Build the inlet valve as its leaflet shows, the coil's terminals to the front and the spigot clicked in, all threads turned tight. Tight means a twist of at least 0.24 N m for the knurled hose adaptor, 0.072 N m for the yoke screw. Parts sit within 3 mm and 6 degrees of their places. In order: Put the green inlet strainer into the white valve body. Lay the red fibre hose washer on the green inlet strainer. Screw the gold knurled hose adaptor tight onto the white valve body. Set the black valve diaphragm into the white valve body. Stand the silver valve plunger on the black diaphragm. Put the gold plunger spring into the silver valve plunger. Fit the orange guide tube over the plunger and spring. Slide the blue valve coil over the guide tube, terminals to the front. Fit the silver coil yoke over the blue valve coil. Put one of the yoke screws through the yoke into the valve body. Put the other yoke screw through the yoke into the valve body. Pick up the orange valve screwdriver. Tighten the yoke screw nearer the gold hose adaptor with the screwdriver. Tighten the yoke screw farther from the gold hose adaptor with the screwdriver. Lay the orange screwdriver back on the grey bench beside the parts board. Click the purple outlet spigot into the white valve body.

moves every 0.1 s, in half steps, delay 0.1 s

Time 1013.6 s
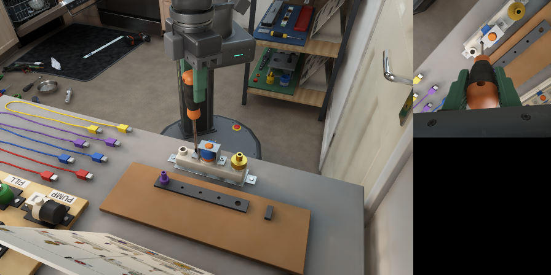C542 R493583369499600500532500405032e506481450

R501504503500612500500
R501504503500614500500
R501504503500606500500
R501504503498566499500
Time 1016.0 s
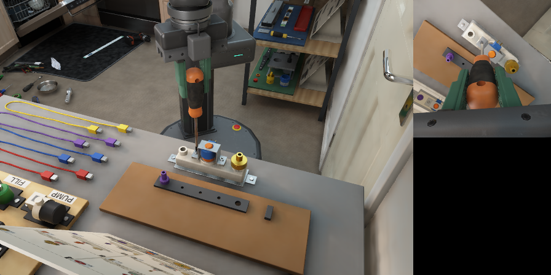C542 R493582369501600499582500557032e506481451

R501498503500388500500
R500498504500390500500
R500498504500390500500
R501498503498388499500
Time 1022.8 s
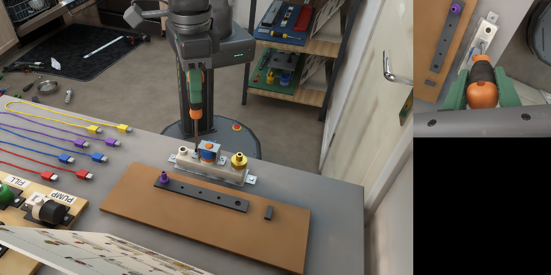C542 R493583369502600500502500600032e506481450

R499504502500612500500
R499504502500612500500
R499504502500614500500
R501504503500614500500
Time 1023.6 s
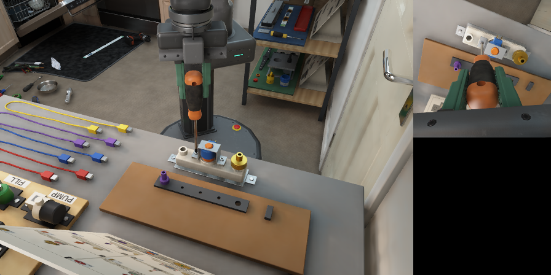C542 R493583369500600498599500489032e506481451

R501504503500614500500
R501504503501614498500
R501504503500606500500
R501504503500568500500
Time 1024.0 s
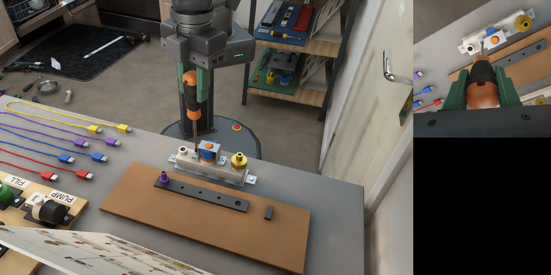C542 R493583369499600499559500419032e507481450

hold
R501504503498508499500
hold
R501504503
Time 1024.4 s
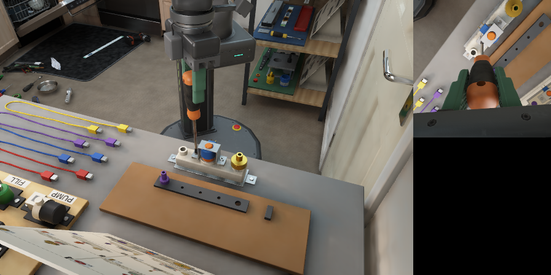C542 R493583369498600499543500410032e506481450

R501504503500502500500
R501494503500492500500
R501482503500482500500
R501456503500484500500
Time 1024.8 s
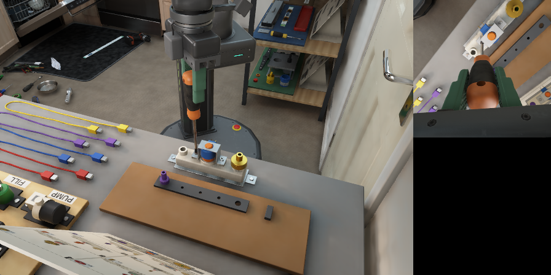C542 R493582369499600499549500413032e506481451

R503438502501494498500
R524440495504508493500
R543456490507518488500
R559480485508524482500
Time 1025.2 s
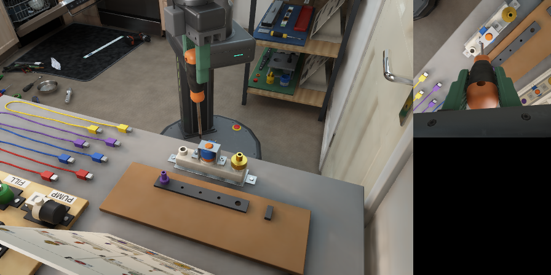C542 R498571368503600502545500411032e507480453

R564500484507528479500
R565510482507528479500
R566510480507528479500
R566508480506530478500
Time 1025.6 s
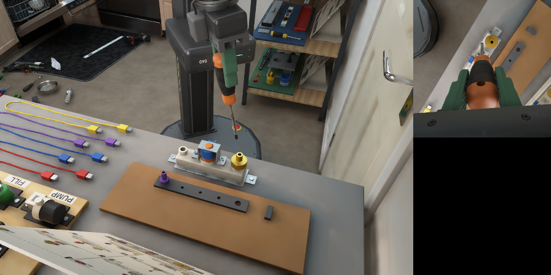C542 R512572363520598505526500403032e509484447

R565508482504530477500
R566508480502528476500
R566508478502528476500
R564508477499530477500
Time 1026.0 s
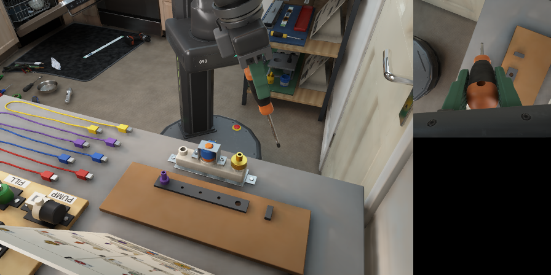C542 R526574358537593502504500400032e511486444

R565508479498530476500
R565506479498528476500
R564506477497528477500
R565510475494530478500
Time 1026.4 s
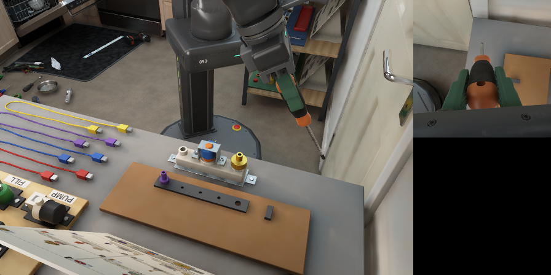C542 R540576352552585491482500402032e513487443

R561514477494528478500
R548522481494522483500
R532534488495516488500
R516542496497508494500
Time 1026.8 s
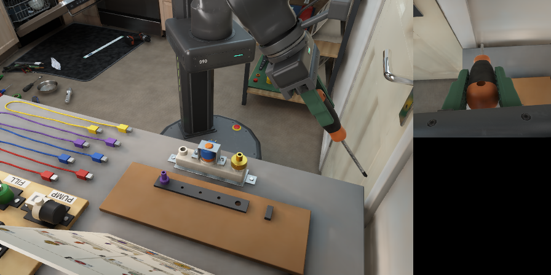C542 R551582348559577478466500406032e515489442

R507544499499504497500
R502546501
R499548502
R499546502
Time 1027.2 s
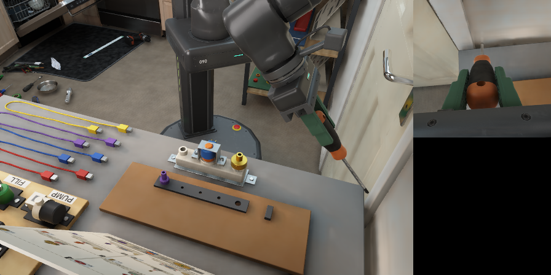C542 R552592347560577477464500407032e516493438

R499546502
R501540503
R500534504
R498518503
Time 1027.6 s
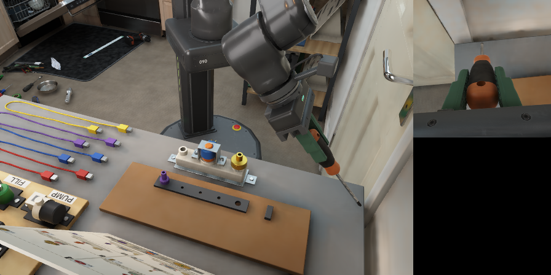C542 R552602347560577477464500407032e516497434

R499504502
hold
hold
R493508505501498503507
R483518509501498505500
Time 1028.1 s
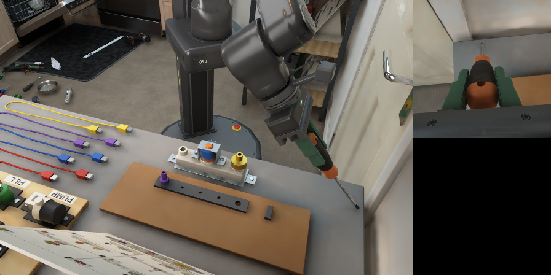C542 R552603347560577477464500407032e516497433

R475528511504500509500
R472534512505500515500
R475536511504500516500
R475538511504500516500
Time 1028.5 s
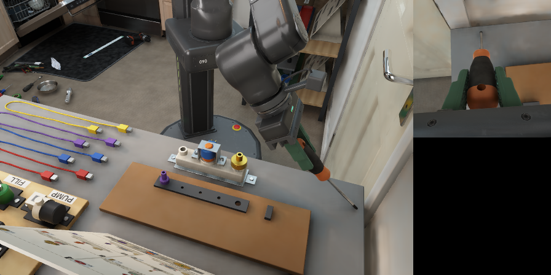C542 R547608349556580479465500406032e516499432

R477540512505500515500
R477540512505500515500
R479540509505500515500
R482538508504500514500
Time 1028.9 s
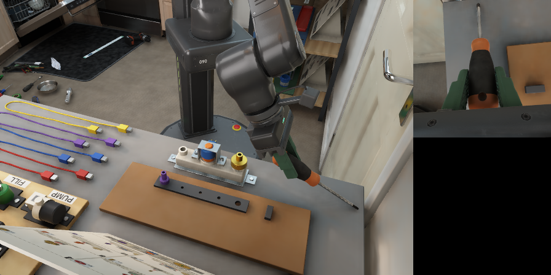C542 R541617351546587483465500406032e517502429

R484536507504500514500
R487534506504502514500
R490532506505500512500
R493528505504500509500
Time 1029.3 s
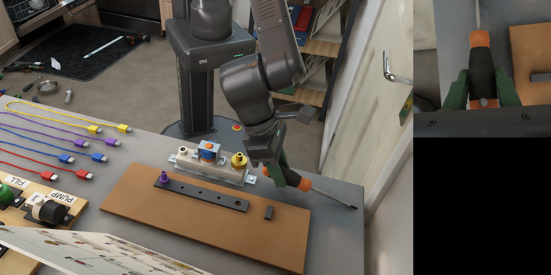C542 R538625352538591485465500406032e519506427

R495522504502500508500
R498516503501500507500
hold
hold
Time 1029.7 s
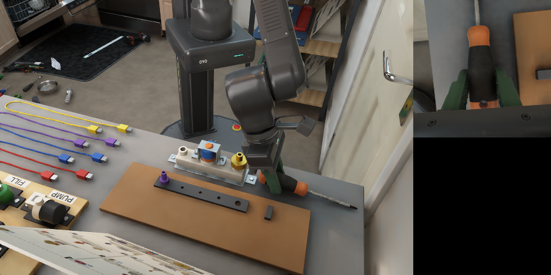C542 R537630353534593487465500406032e520508426

R499498502
hold
R499498502500500500520
hold
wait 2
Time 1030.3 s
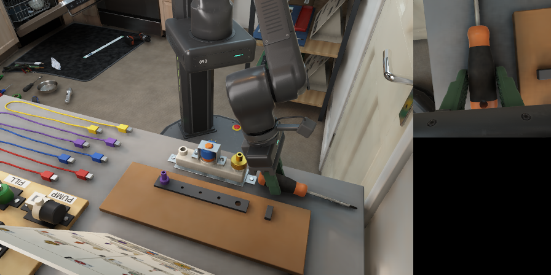C542 R537630353533593487465500406046e520508425

hold
hold
R502496501
R502478501
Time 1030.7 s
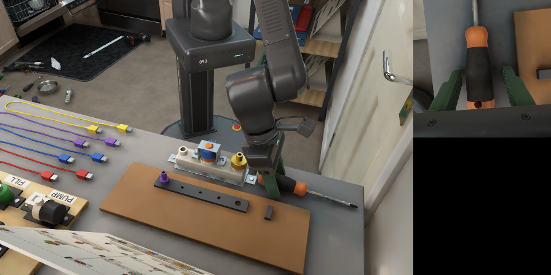C542 R537630353533593487465500406052e520508426

R499456502
R499436502
R496428502500502500472
R478432502501512498500
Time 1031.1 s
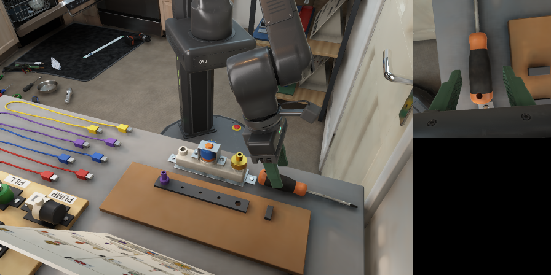C542 R537620353533593487465500406052e520503429

R456446500499522497500
R436468498499530497500
R425488499499534497500
R420498498498536499500
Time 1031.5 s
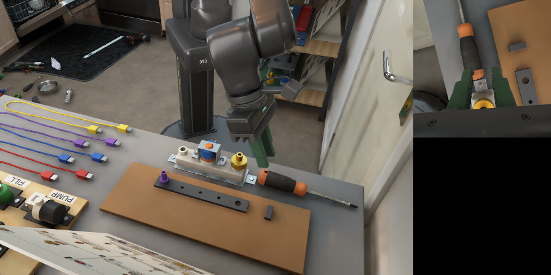C542 R524611352532593480446500416024e512495435

R420498498497538498500
R421498501497538498500
R421498501497538498500
R422498499497538498500
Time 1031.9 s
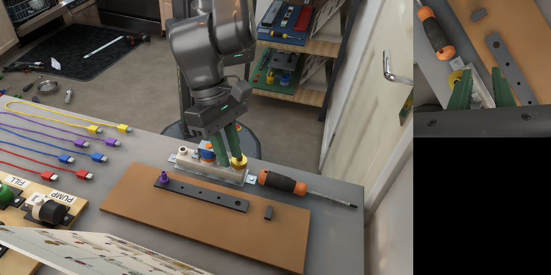C542 R507611352526591469424500435024e505493437

R420500498498538499500
R420498498498538499500
R419498500497538498500
R421500501496536500500
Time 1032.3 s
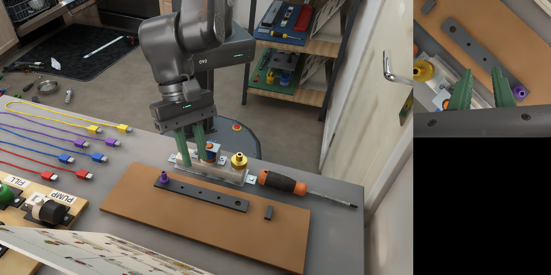C542 R489611352518590461409501459024e498492438

R426504501497534501500
R448514503497526501500
R471524502499514502500
R490518501
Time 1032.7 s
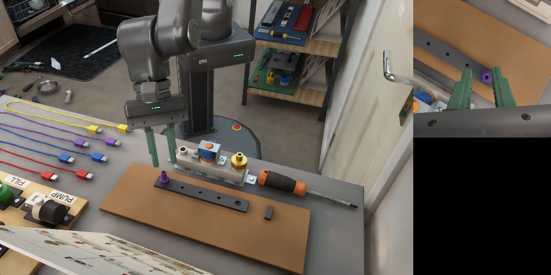C542 R477614352510590457403500477024e494493437

hold
hold
hold
R502510501498500499500
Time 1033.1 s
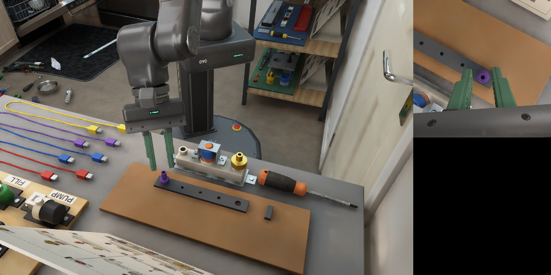C542 R477615352510590457403500477024e494494436

R502524501
R501528503
R501526503
R501520503
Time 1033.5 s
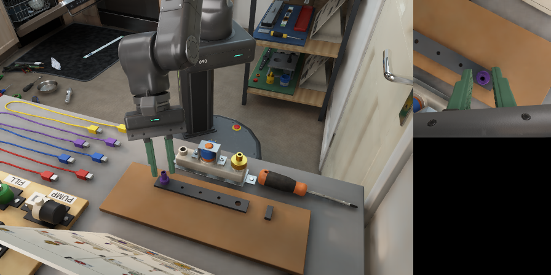C542 R477620351510590457403500477024e494497433

R501516503
hold
hold
hold
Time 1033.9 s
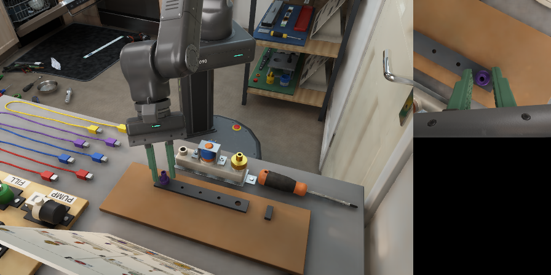C542 R477623352510590457403500477024e493498432

R501498503500500500476
hold
hold
hold
hold
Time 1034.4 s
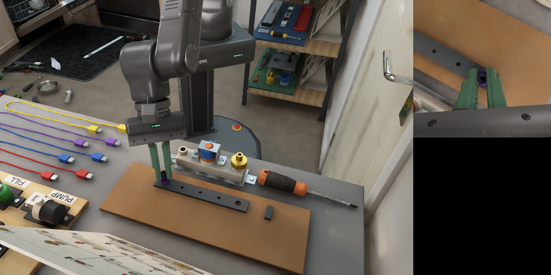C542 R477623352510590457403500477010e493498432

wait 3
R502476504
R506454510
R517448535
R527456561500496500500
